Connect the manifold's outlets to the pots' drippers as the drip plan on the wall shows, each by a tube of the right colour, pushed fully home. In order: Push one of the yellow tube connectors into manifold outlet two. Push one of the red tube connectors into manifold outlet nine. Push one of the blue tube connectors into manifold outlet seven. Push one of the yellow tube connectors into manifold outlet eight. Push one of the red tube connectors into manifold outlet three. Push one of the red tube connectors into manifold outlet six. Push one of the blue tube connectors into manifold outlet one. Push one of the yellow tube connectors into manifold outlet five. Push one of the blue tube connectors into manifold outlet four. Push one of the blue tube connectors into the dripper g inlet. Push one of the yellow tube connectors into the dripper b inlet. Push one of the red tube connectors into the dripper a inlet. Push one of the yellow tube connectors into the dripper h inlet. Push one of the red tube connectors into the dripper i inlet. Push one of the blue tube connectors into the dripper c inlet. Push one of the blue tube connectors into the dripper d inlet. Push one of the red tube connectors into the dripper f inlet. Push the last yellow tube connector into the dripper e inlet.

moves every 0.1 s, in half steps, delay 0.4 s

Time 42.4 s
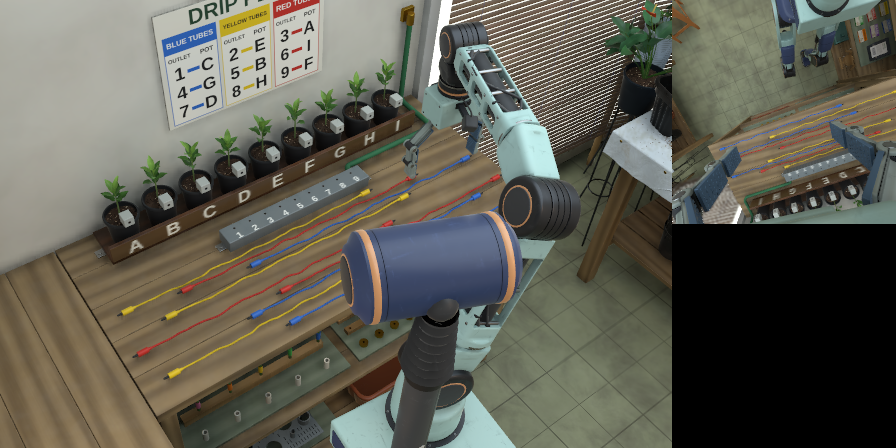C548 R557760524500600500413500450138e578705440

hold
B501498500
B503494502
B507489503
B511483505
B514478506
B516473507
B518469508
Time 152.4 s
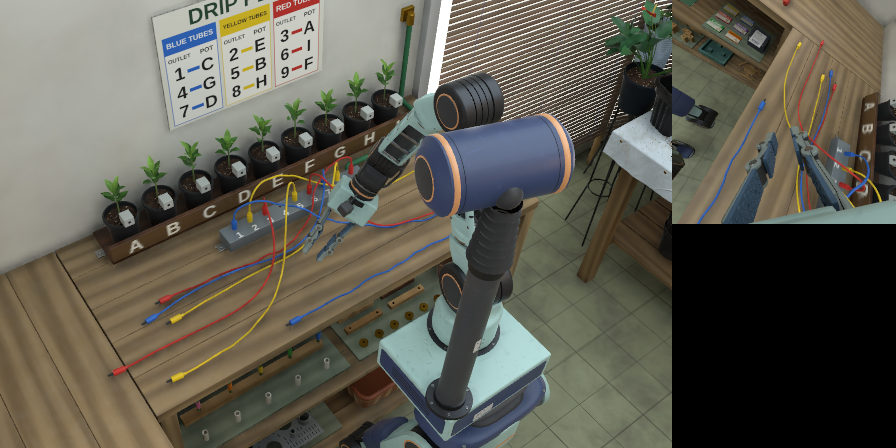C548 R497834525449583479416456531026e559703497

R467550471471526493500
R468552477471526495500
R474550484474526497500
R485548489474526497500
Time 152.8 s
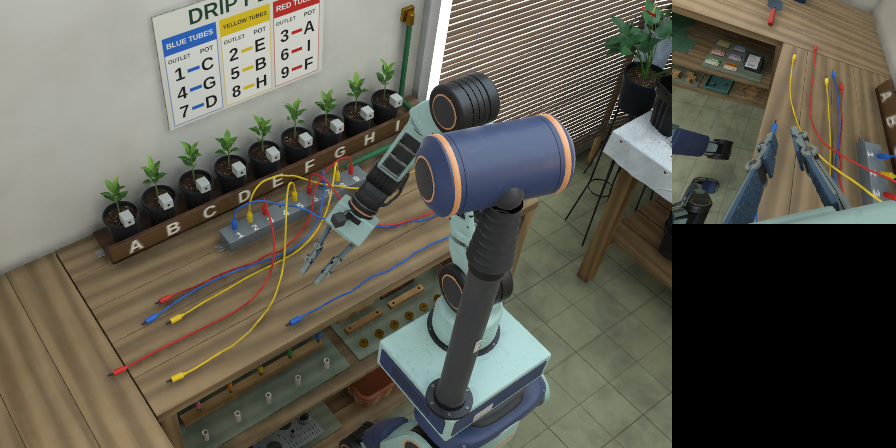C548 R494839514447580471422468554026e554706503

R493546495473524495500
R498540500478522496500
R500534500484516498500
R502524498492508499500
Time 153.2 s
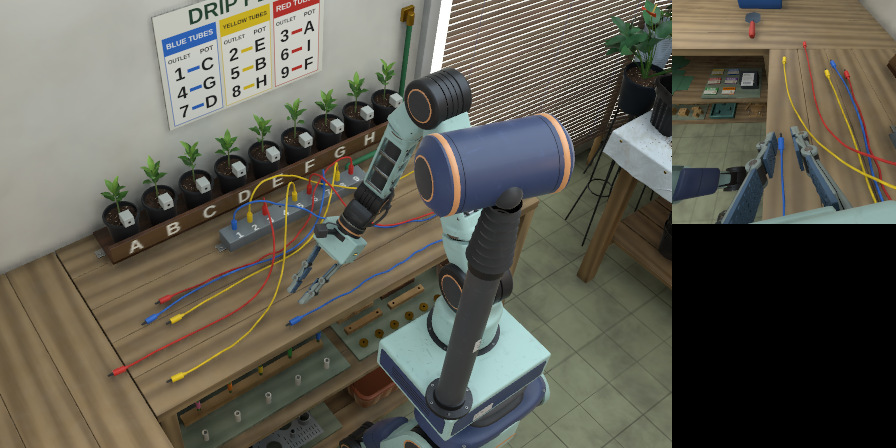C548 R488851509444575465434486574026e546716517

R500516500496504498500
hold
hold
R500500500
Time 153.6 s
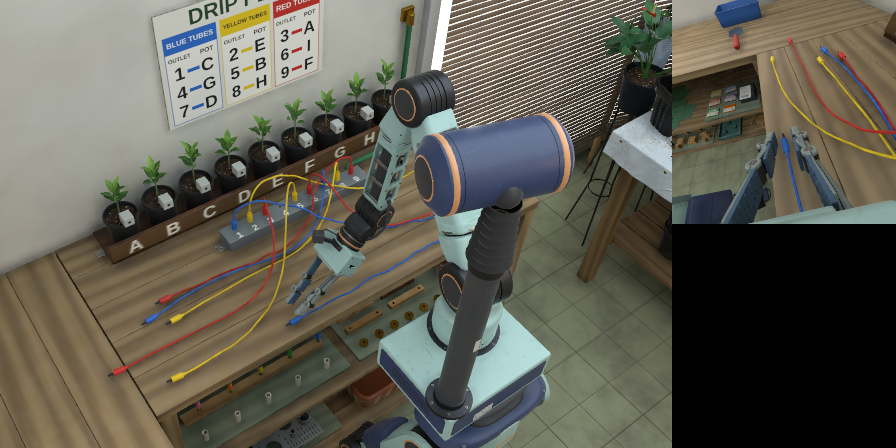C548 R487858509441571462444499583026e543722525

hold
hold
R502508500500498500500
R506516499500494500500
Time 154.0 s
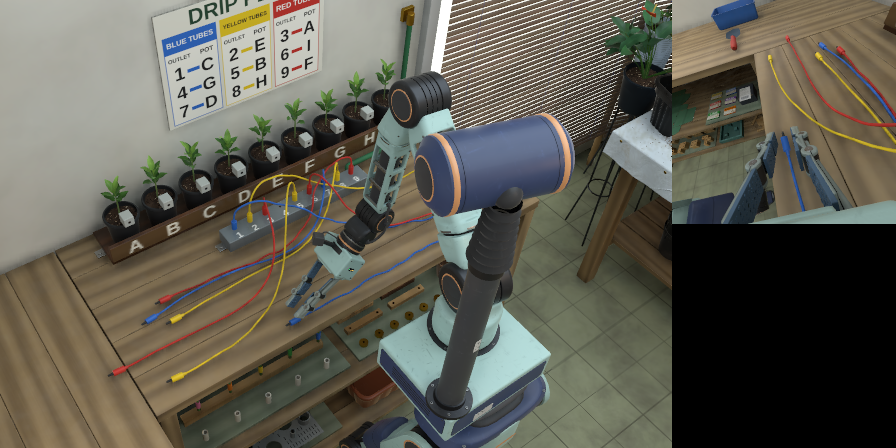C548 R487860509441571461446501584026e543724527

R506526501500494500500
R506534499498494502500e484532524
R504530500e484530520
R500522500500498500500e491520515
R500512500
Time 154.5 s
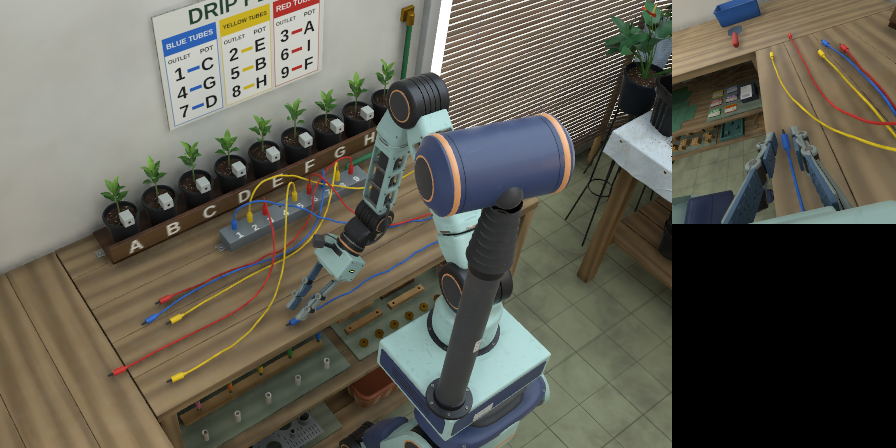C548 R488864509442571459443501582026e542728530

R500506500
R500506500500500498490
R500506500500500498490
R500506500502500498490
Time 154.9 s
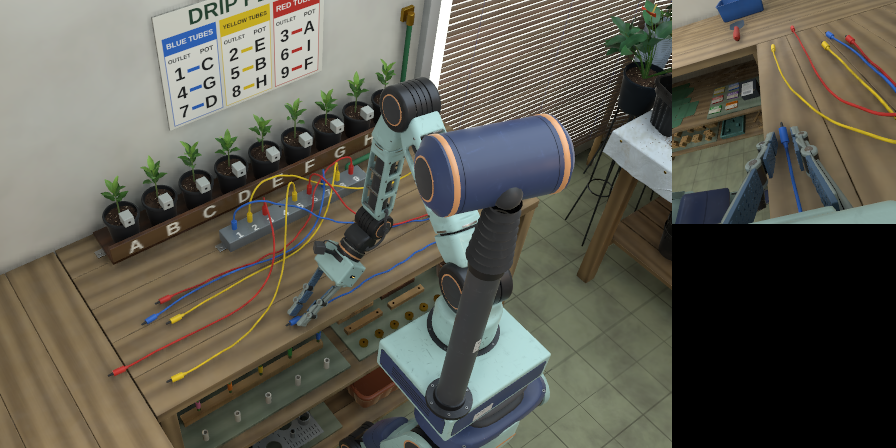C548 R488868509442570458441501581026e540732534

R502506498500500498479
hold
R502504498
hold
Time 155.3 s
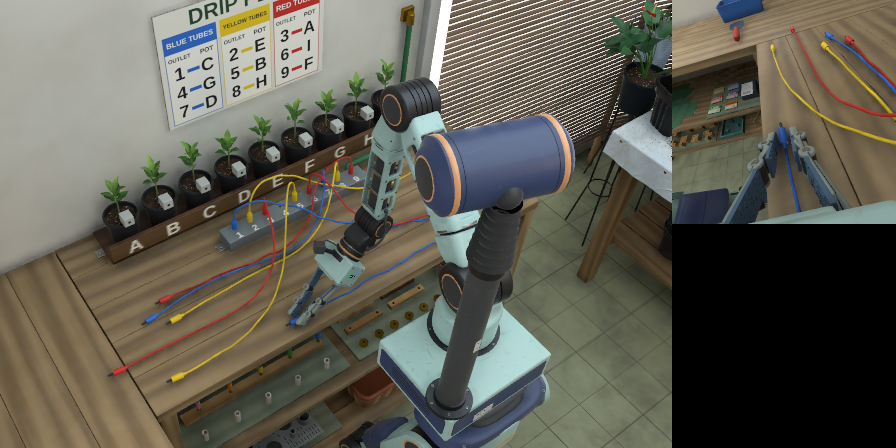C548 R488868509442570458442500581016e540732534

hold
hold
hold
R502496498
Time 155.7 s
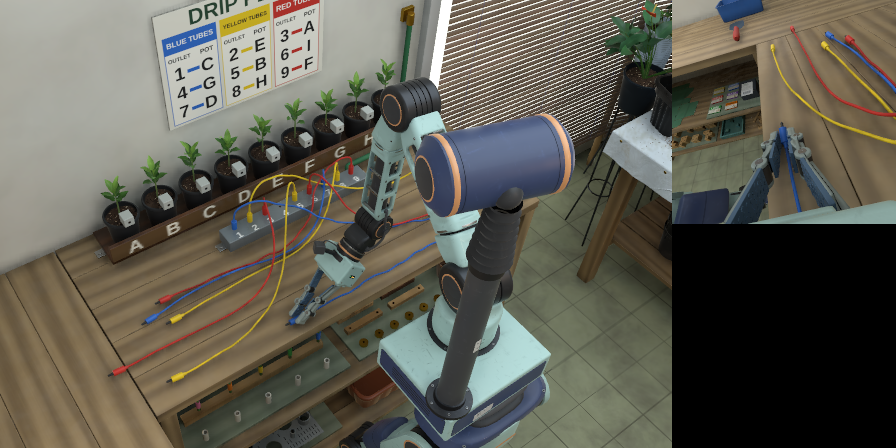C548 R488868509442570458442501581012e540732534

R502484500502500498500
R500460502508496495500
R502438504515492492500
R504420504523490488500
R507412505526488483500
R506414516530486481500
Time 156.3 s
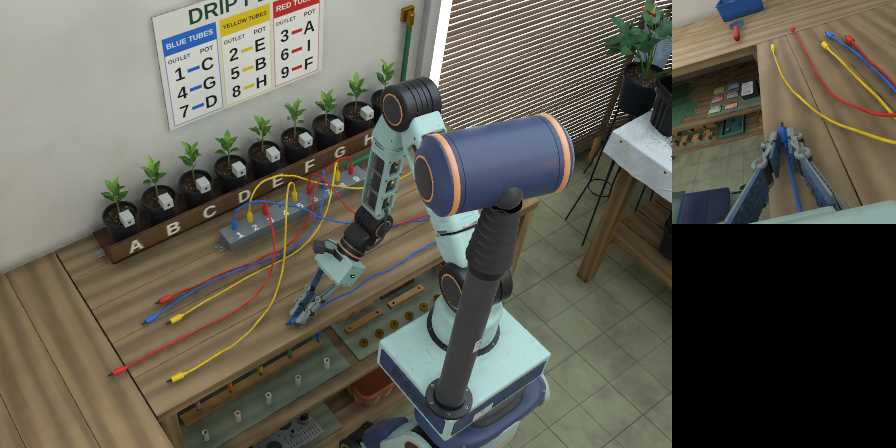C548 R488867509443571458442501581012e540731532

R501426526530484481500
R493448551530484483500
R485466572530486481500
R481478588532486481500
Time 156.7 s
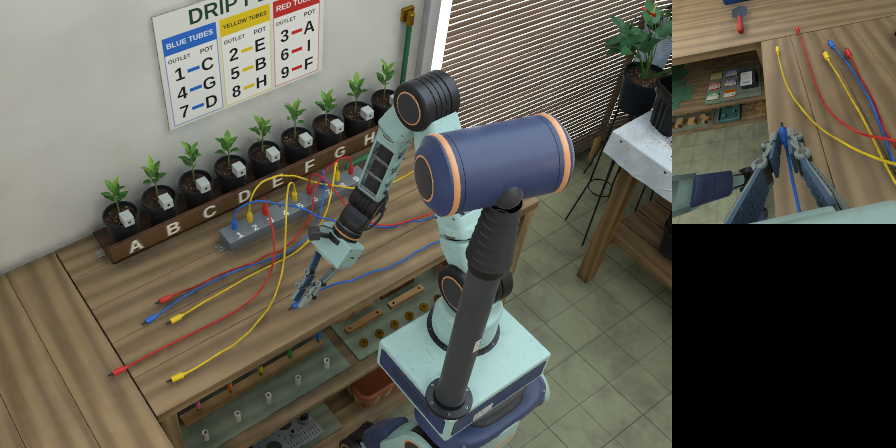C548 R490849510454583468435493575012e547708504

R477484595532486481500
R477488597532486483500
R477488597534486483500
R477488597534486483500
